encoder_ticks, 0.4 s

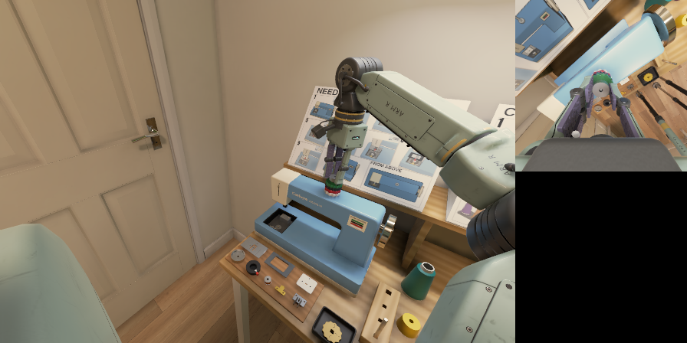R joints 18 116 -77 73 -67 108 -80, 725 218 303, 0 0 -100, -61 -79 0, 26. Torso joints 576. Base. Camera 224 59 590, 65 57 -50, 66 -75 0
2253,3373,1170,2884,1287,3281,1136,26,576,0,0,2048

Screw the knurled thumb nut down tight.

2262,3409,1125,2885,1330,3247,1734,0,576,0,0,2048
